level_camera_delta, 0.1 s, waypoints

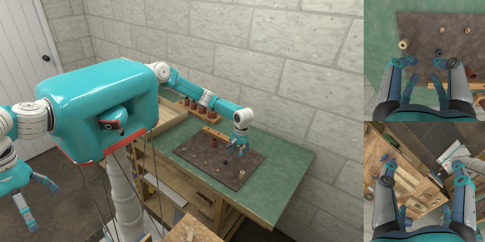R -369 447 302, -5 100 -7, 68 9 73, 126, tips 0 -73 123, 72 0 123, 0 72 123, -72 0 123. L 266 766 817, 0 100 0, -100 0 -7, 39, tips 0 27 123, 27 0 123, 0 -26 123, -27 0 123. Base. Camera 901, -1 58 82, 100 1 0

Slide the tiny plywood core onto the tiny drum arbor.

R499500500501500500500 L519516458499506499501t500500500i500500500m500500500r500500500 B501500500
